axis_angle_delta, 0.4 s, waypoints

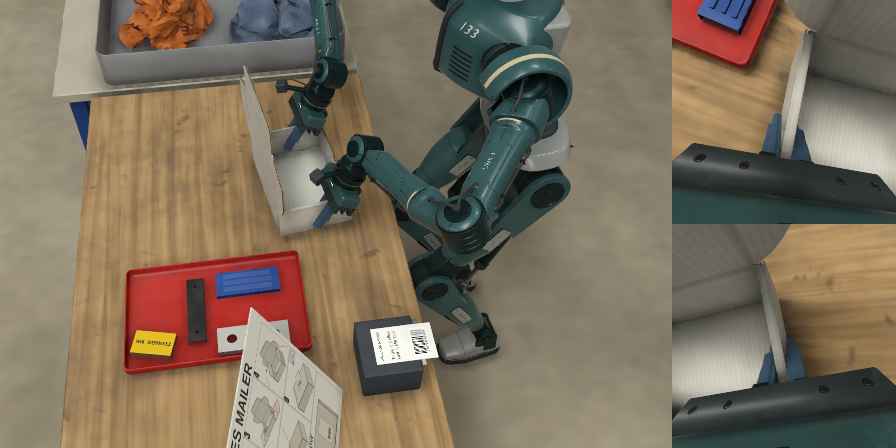R 490 -37 835, 51 6 -86, 11 -99 0, 9. L 460 207 826, 49 6 -87, 12 -99 0, 9. Base. Camera 626 1286 2112, -12 -63 -77, -98 18 0

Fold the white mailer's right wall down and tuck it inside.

right position: 0.3 -0.5 -2.1; rotation: -0.24 0.37 -0.90 1.1; gripper: 0.8
left position: 0.0 0.1 -1.1; rotation: 0.12 -0.99 0.10 0.2; gripper: 0.0
base: 0.0 0.0 0.0
